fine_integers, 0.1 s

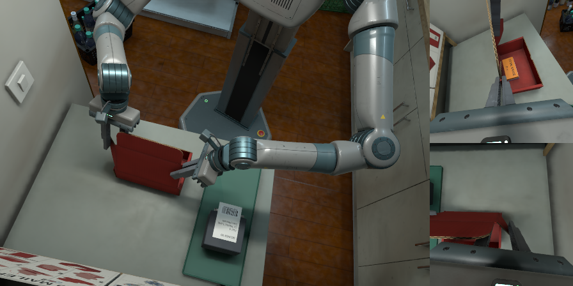R 706 -161 1012, 31 9 -95, 17 -98 -4, 41. L 667 38 1005, 29 -55 -78, -95 -22 -20, 6. Base. Camera 960 189 1909, -44 -10 -89, -51 85 15
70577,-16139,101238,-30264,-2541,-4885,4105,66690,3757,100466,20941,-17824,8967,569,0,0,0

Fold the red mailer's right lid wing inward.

70207,-15271,101227,-30214,-726,-4733,2845,66664,3737,100256,20964,-17825,8855,0,9,-18,-1
